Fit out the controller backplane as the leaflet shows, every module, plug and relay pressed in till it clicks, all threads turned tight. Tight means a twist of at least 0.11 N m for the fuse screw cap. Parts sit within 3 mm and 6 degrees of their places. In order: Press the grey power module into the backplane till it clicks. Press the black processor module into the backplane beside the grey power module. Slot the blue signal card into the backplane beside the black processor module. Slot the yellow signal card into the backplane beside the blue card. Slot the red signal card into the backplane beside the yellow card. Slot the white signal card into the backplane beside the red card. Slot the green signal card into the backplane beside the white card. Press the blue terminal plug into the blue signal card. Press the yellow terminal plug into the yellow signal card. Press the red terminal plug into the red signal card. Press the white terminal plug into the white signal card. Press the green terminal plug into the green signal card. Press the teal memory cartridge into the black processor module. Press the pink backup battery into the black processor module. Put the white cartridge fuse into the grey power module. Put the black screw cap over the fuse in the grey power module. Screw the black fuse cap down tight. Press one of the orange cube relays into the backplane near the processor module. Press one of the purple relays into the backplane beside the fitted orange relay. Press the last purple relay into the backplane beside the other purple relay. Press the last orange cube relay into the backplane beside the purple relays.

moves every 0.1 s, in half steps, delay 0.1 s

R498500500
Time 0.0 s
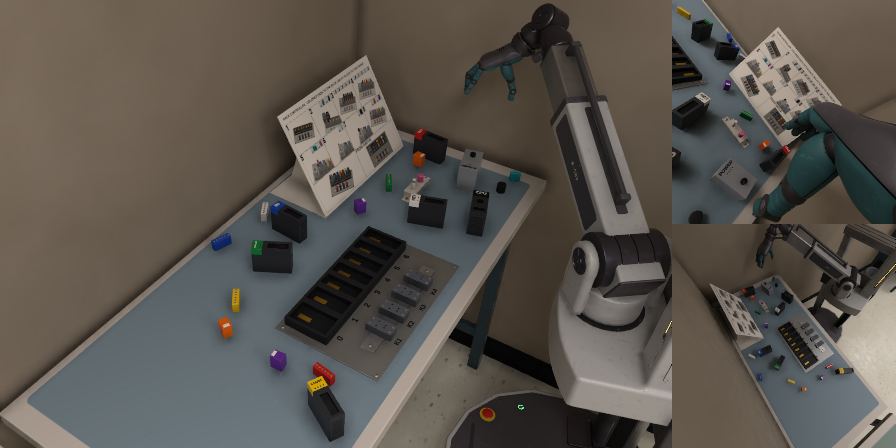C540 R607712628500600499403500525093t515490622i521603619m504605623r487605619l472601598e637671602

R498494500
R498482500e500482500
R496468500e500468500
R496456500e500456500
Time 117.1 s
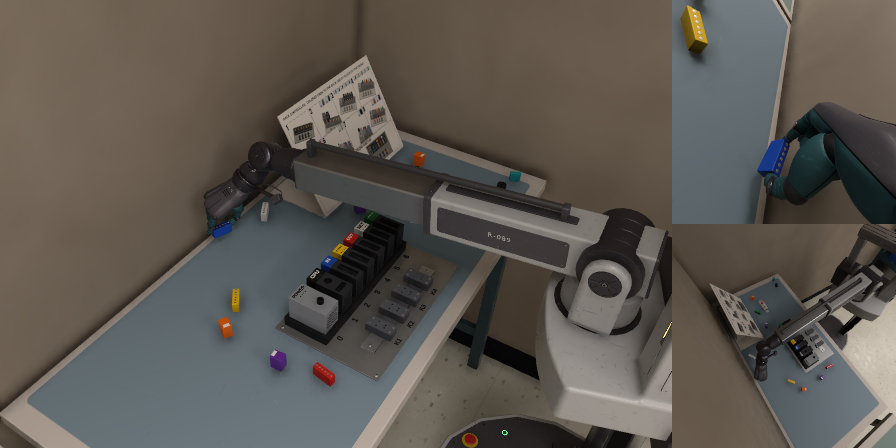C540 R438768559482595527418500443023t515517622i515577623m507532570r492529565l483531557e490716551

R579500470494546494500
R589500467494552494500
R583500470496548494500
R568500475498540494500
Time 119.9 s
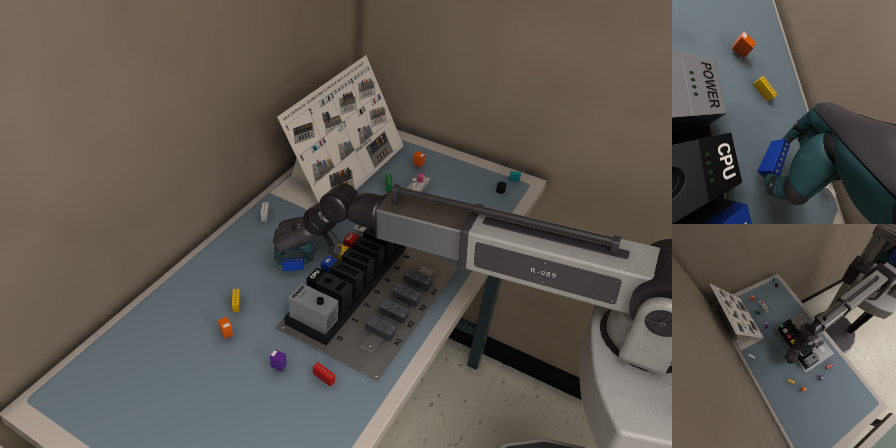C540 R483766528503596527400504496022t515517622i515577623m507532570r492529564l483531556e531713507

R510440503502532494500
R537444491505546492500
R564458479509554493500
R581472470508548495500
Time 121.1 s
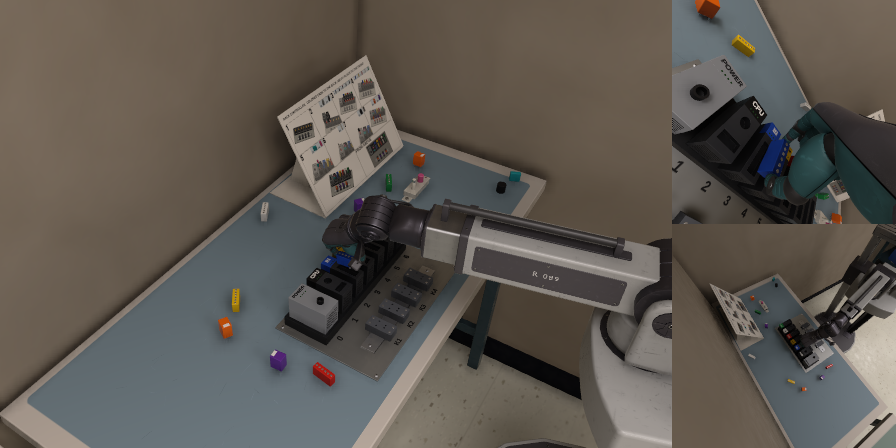C540 R515753516527592527416508554022t514517622i515577623m507533570r492529564l483531556e550702481

hold
hold
R500506502
R500510502
R498512502
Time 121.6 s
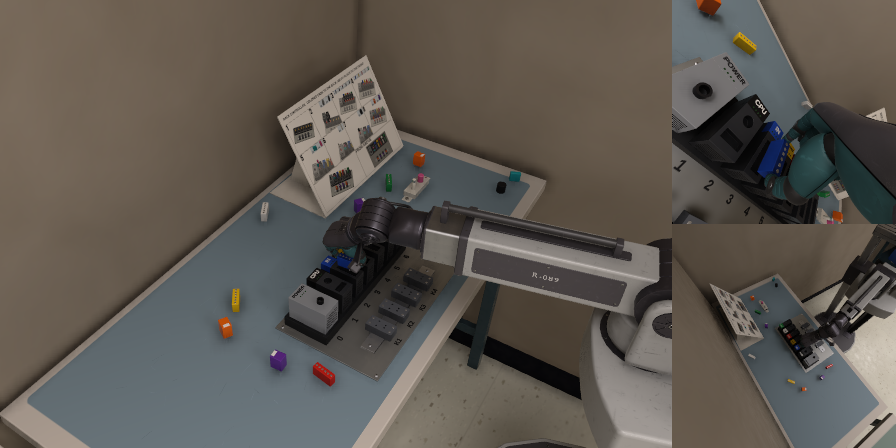C540 R515754516528592527417509555022t514517622i515577623m507533570r492529564l483531556e549703481

R498512502500502500500
R496510502
R496506504500500502500
R500506500503500508500
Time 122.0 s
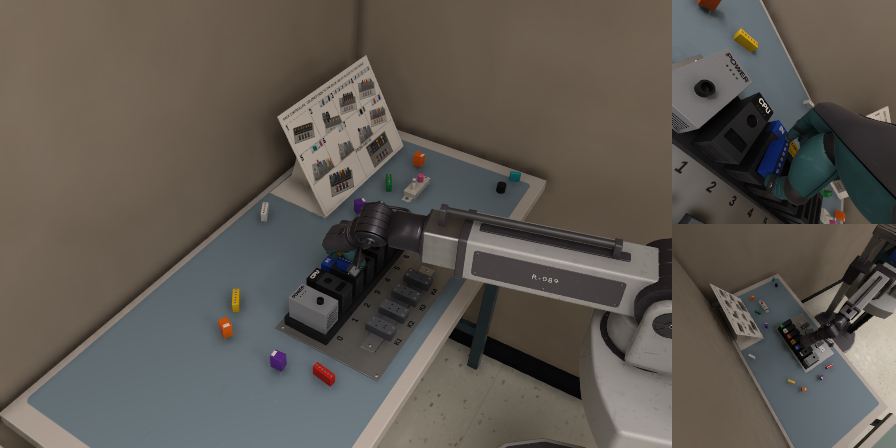C540 R515757516528592527417509556022t514517622i515577623m507533570r492529564l483531556e549705481

R504508498507500513500
R502508498505500508500
hold
Rt503513497
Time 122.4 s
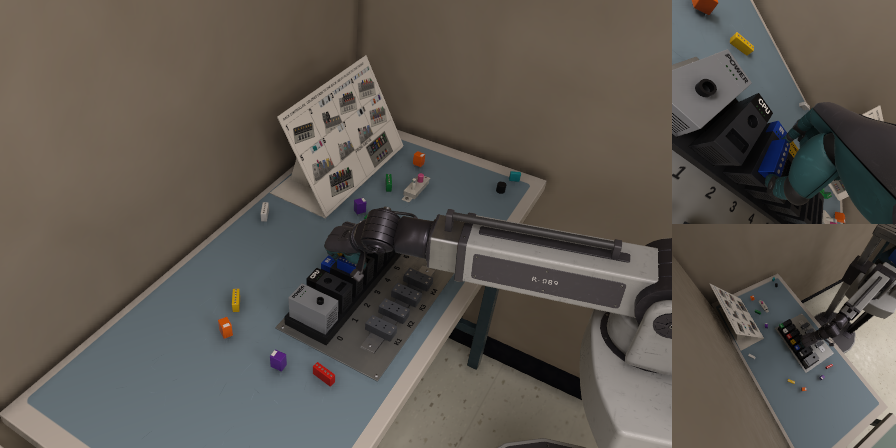C540 R515758516522593530417501556022t513517622i515577623m507533570r492529564l483531556e552707479

hold
Rt504515497i502485499
R498506500502500500500t504523494i503476496m500500501l501500501
R498510500504502500500t504525494i503475496
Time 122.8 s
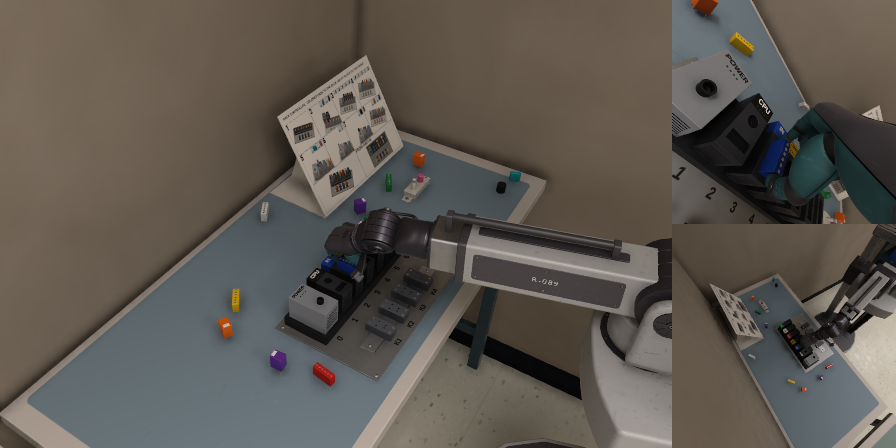C540 R515758516522593531417501556022t514517622i515577623m507533570r492529564l483531556e552707479

R500514500504502500500t504526493i503474495
R500518500t505526493m500500499
R500518502
R498518502
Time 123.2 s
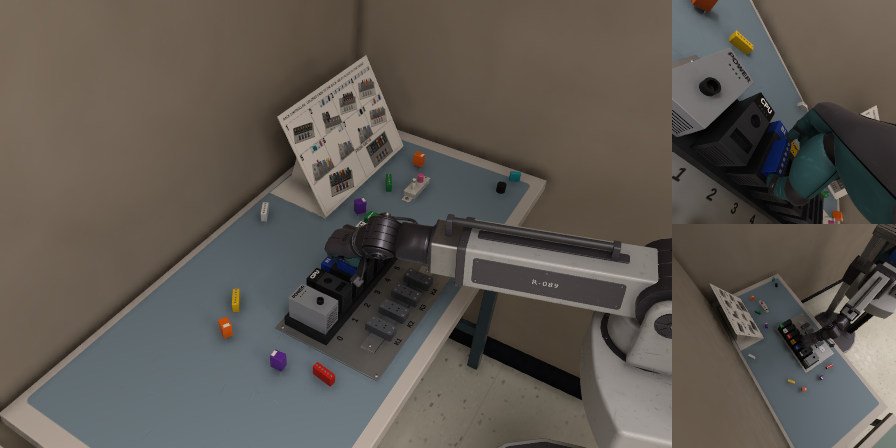C540 R515759516521592533417499556021t513519621i514577623m507532570r492529564l483531556e552709478

hold
hold
R500508502
R500504502t505519496i503480498
R500502502t502507499i501493500r500500499l500500501
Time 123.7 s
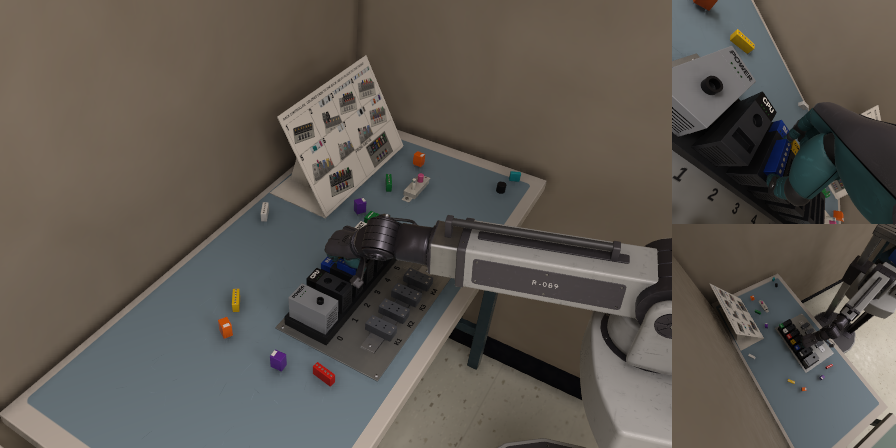C540 R515760516522592533417499557021t513518621i514577623m507532570r492529564l483531556e552709478

R498502502t499500500i499500500r500500501l501500500
R498502502t499499500i499500500r499500500l501500500
Rt500499500i500501500r500500499l501500500
Rr500500499l499500500
R500500502t500498500i500502500l499500500
Rt501493500i500506500m500500504r500500503l500500505
Rt502490500i501508499m500501507r500499505l500500505
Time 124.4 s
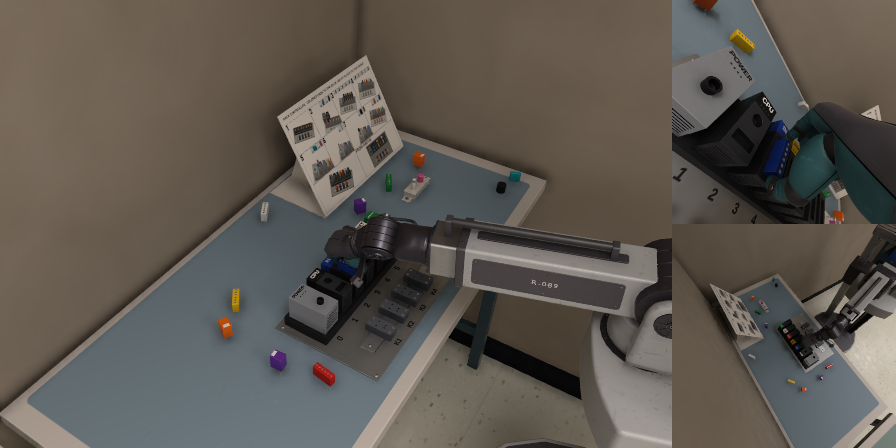C540 R515759516522592532417500557026t512516621i514580623m507532570r493529564l483531556e552709478

Rt502493500m499502512r499501509l500501509
Rm499502511r499501506l500500505
R498496502m499503509r499501504l500500506
R496484502m500501503r500501503l500500505
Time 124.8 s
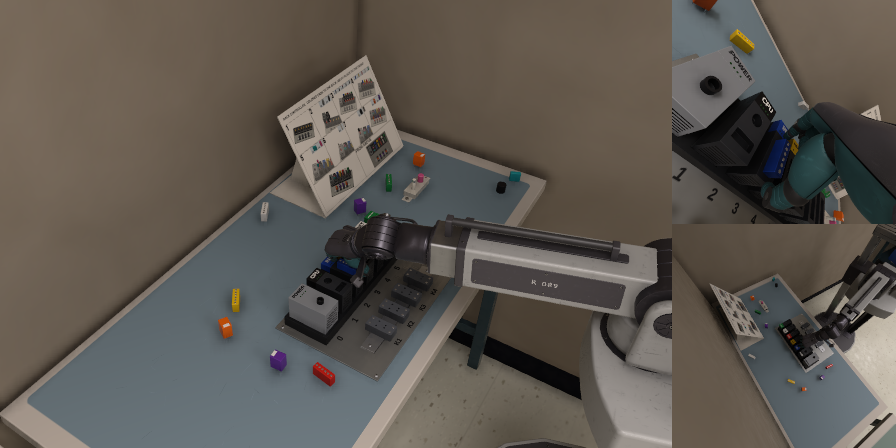C540 R515759516522592532418500557039t514507622i515588622m506534581r492529572l482531564e552709478

R488470501498504502500m500501503r500501503
R468458497497512508500m500501502
R440460497495522514500r499501502l500501502
R410480497493534517500
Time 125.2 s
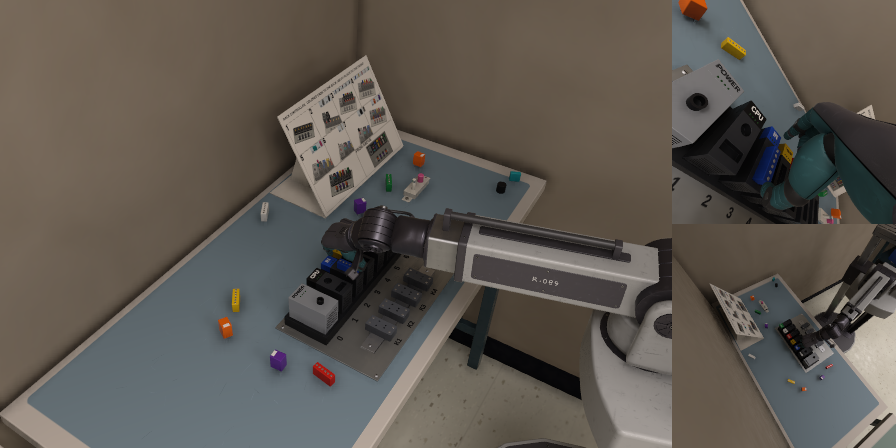C540 R512753515520593530420498560040t514507622i515588622m506535585r492530576l482531568e549704478

R390504493490542521500m500501501
R384522493490544521500l500501502
R386532493490546521500
R388538495488546519500
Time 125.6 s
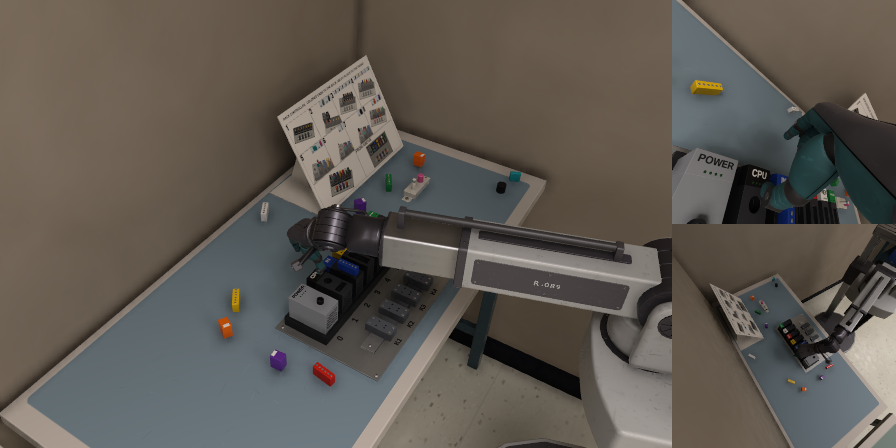C540 R489753514514597519442493581040t514507622i515588622m506536586r491531578l482532570e526704477

R392538493487542517500
R398536494487540515500
R410532495489536513500
R424528498489530511500
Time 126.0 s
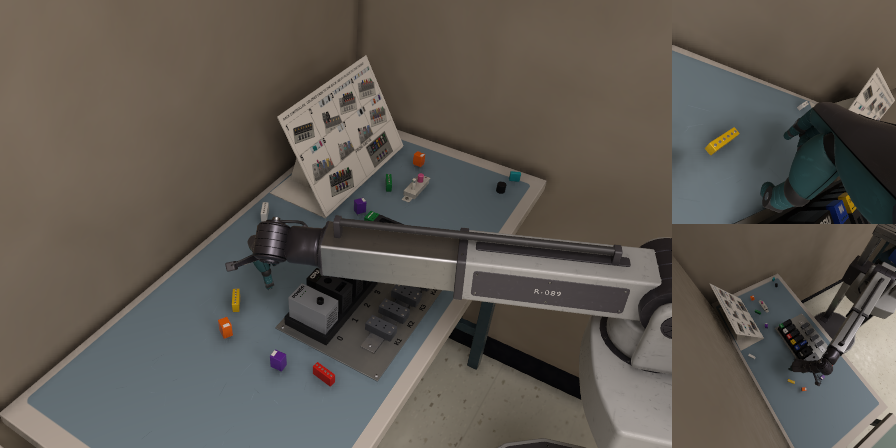C540 R465761511506600507473495596040t514507622i515588622m506537587r491531578l482532570e498710477

R444520498491524507500
R464512499494516504500
R478508500496508504500
hold
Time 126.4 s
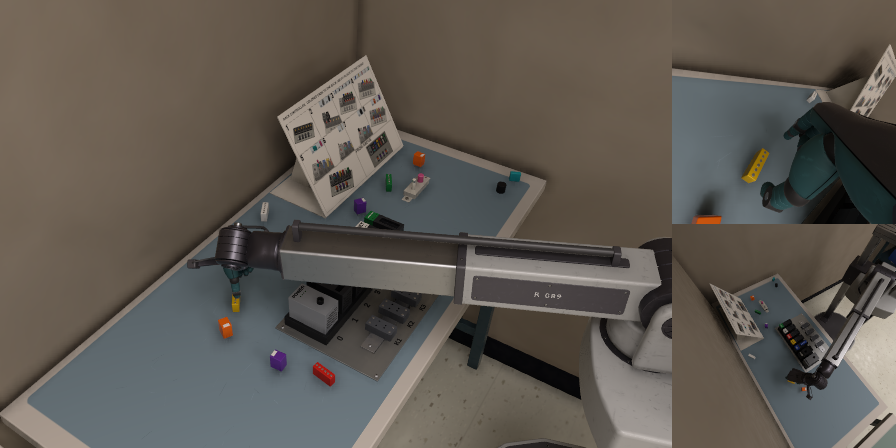C540 R452766510501600500492500600040t514507622i515588622m506537587r491531578l482532570e482713478

R498500500
R500498500500500500500
hold
R500506502
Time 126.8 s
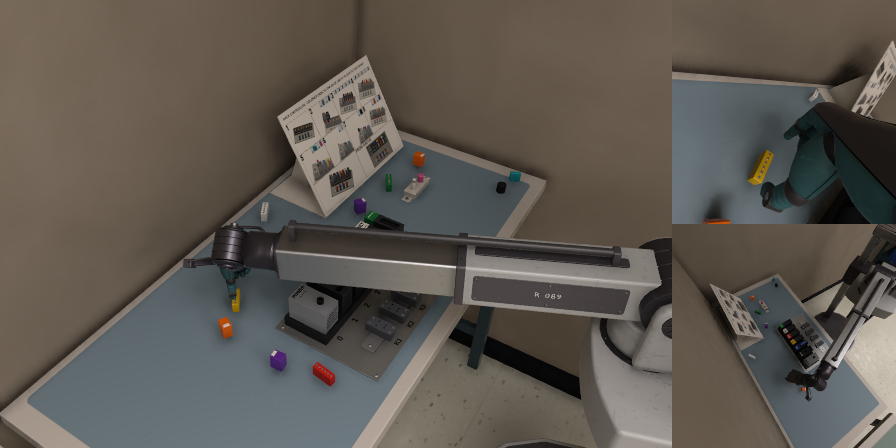C540 R451767510500600499494501600040t514507622i515588622m506537587r491531578l482532570e481713478

R502520504502500498500
R502536506502502498500t501501500i500497500
R500548504t501505501i500494501
R500548502t501508500i500491500
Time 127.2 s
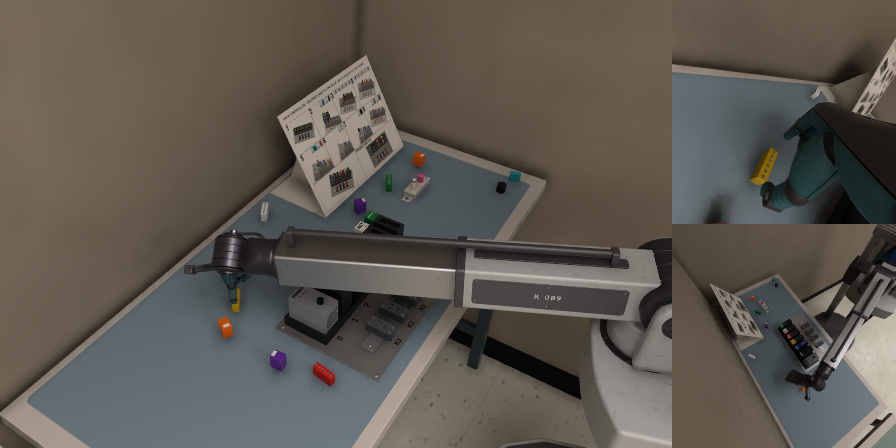C540 R451772511501600500495500600039t515507622i515587623m506537587r491531578l482532570e480717478

R500534500t500510500i500491500
R502520500i500494500
Rt500505500i500496500
R500502502t500495500i500496500
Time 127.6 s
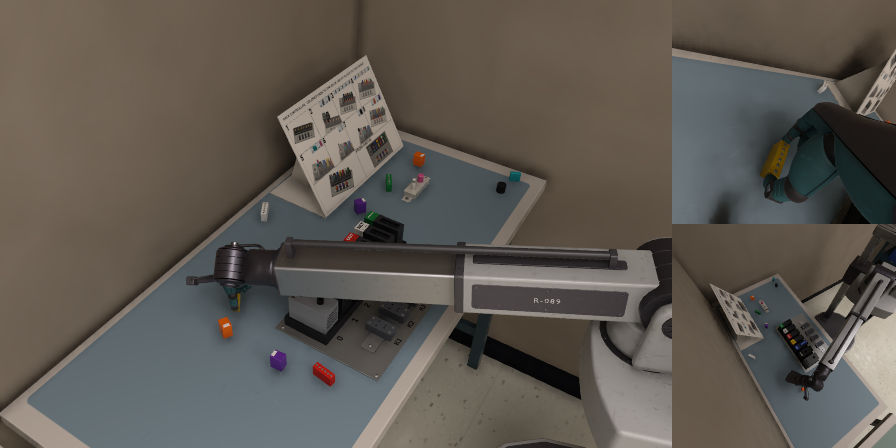C540 R451779510501600500495500600027t515516622i515578623m506537587r491531578l482532570e480724478

Rt500499500i500491500m500499498r500500497l501500498
Rt501505499i501487499m500498496r501499496l502499496
Rt501510499m500498496r501499496
Rt501515498i501487499m500498496r500499496l502500496
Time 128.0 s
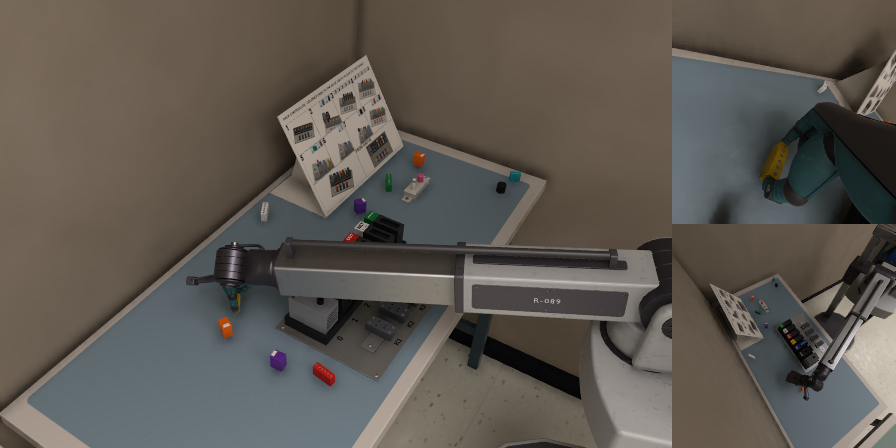C540 R451779511501600500495500600026t515513622i515574623m506535584r491531576l482531568e480724478

Rm500498496r500499496l502500496
R500498502m500499496r500499496
R500496502t500512498i501487498m501499496r500499496l501499496
R500490502m501499496r500499496l500499496
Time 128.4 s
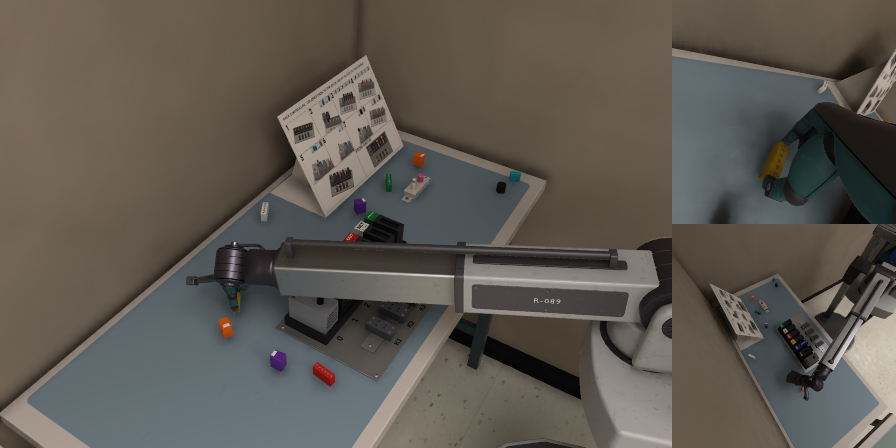C540 R451779511501600500495500600025t515514622i515574623m506533579r492530572l484531563e480724478

R500480500m500499496r500499496
R500472500t501512498m500499496r500499496l500500498
R500464502m500499496r500499496l500501498
R500462502
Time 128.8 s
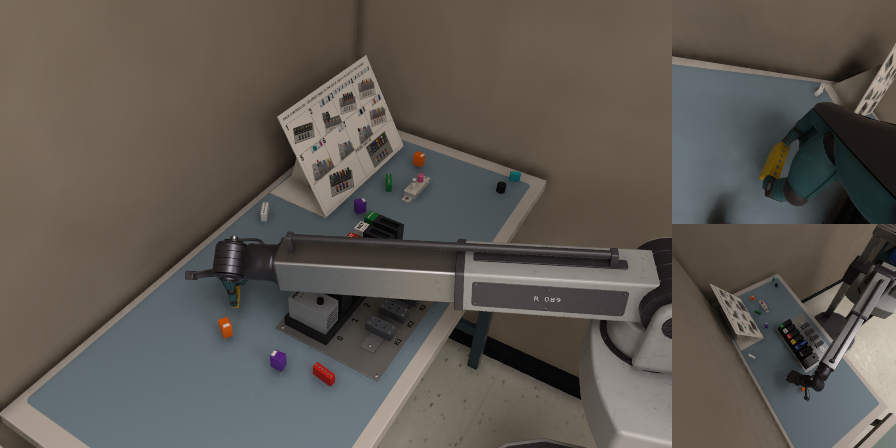C540 R451774511501600500495500600024t515514622i515574623m507532575r492528568l483530559e480721478

R502468502m500500497r500500497l500501499
R502478500
hold
Rt500512498m500500498r500501498
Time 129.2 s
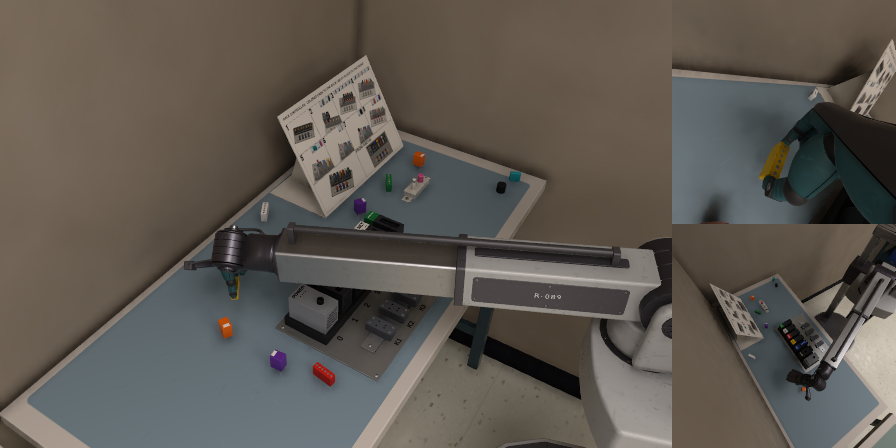C540 R451768511501600500495500600024t515514622i515574623m507532571r492528565l483531557e480715478

hold
hold
R509492509500492500500
R522484520500484500500
R542474531498472498500
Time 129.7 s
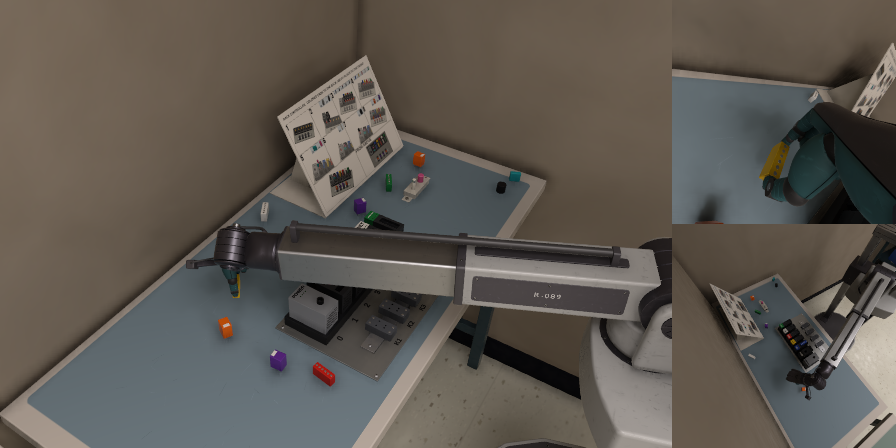C540 R453767512501600500490500600024t515514622i515574623m507532570r492529564l483531557e482714478

R561464541498460496500
R585458547498454496500
R601456546496452498500
R611456539496452498500
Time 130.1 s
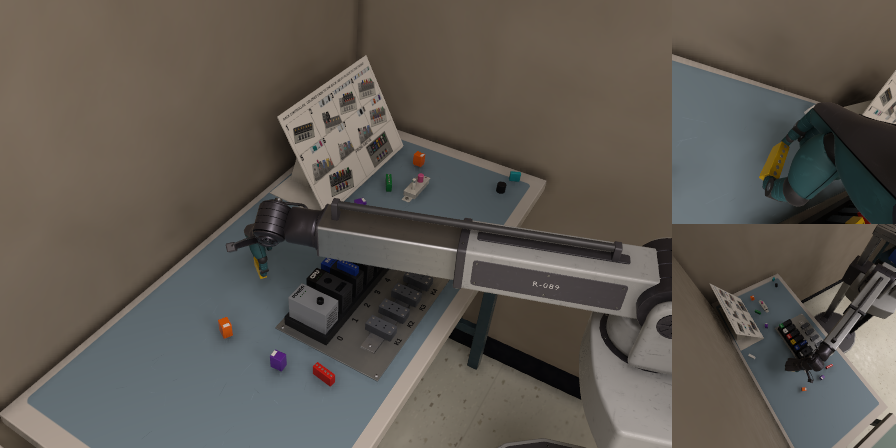C540 R468759520504600499461502592024t515514622i515574623m507532570r492529564l483531557e500707487

R616462531498456498500
R615466521498460498500
R613470515496464496500
R607476511496468496500
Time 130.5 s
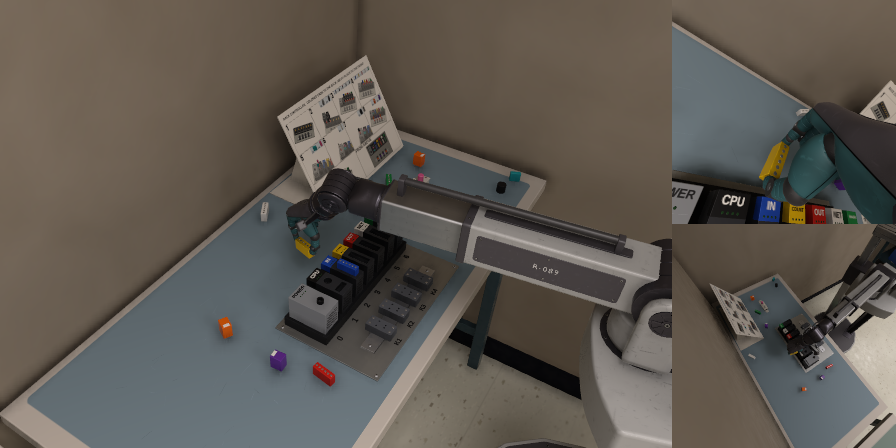C540 R493750526506600498433505574024t515514622i515574623m507532570r492529564l483531557e531699497

R598484506496472498500
R586496503496476498500
R572508502498480498500
R550518502498486498500
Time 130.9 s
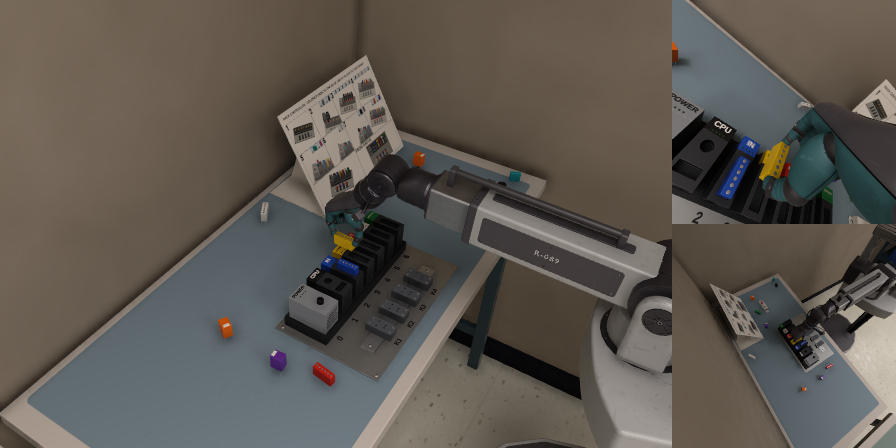C540 R514748527507600498420507559024t515514622i515574623m507532570r492529564l483531557e554696501

R534526501498490496500
R518526501
R506518502
R500510500
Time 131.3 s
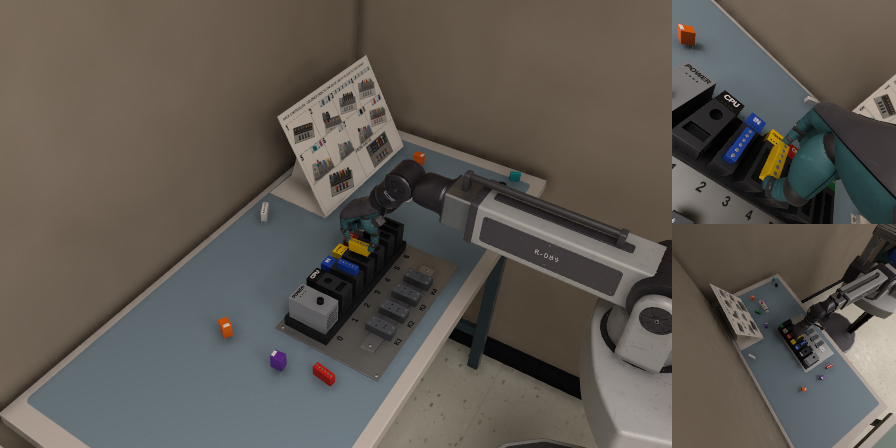C540 R521753527508600498416508554024t515514622i515574623m507532570r492529564l483531557e563699502

R498504500
hold
hold
R498506500496500502500
R498512500492500503500
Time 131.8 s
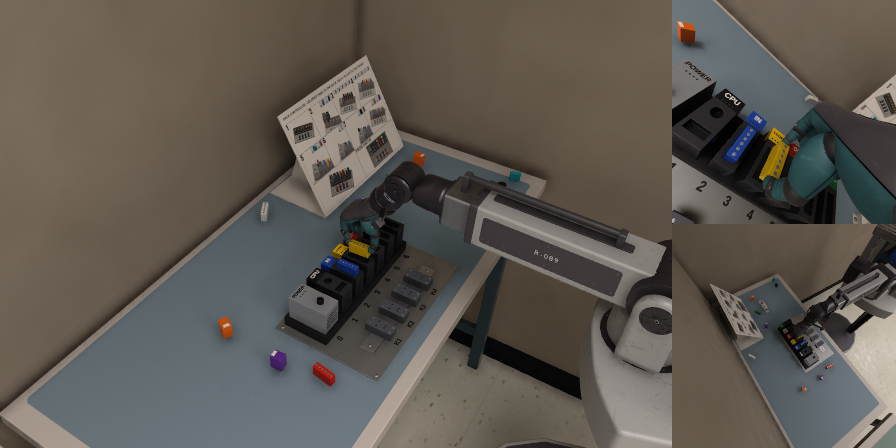C540 R521753527508600497416509554024t515514622i515574623m507532570r492529564l483531557e563700502

R500514500t499512498r500500498
R498512500
R496508502
R494506504500500502500
